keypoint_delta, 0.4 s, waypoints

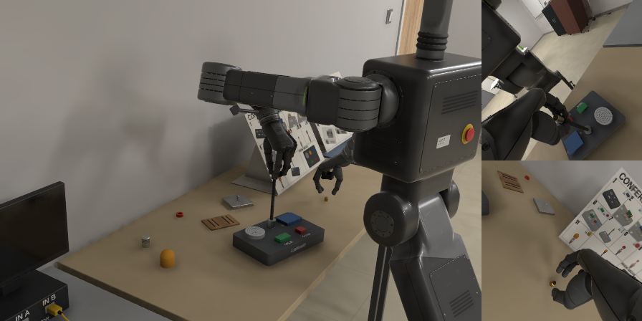R 330 757 1761, 0 100 0, -91 0 41, 30, tips 15 25 124, 24 70 125, 6 69 125, -10 41 66, -21 39 59. L 123 586 1473, 0 100 0, -55 0 84, 9, tips 16 -33 124, 23 -58 125, 5 -58 125, -10 -43 56, -22 -41 51. Base. Camera 799, 2 35 94, 100 -5 0

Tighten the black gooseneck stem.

R500500500504500496496501501t500500500i500500500m500500500r500500500l499500499 L501500501512500495486500504t499474489i497515494m500513493r500500500l501501501 B500500500
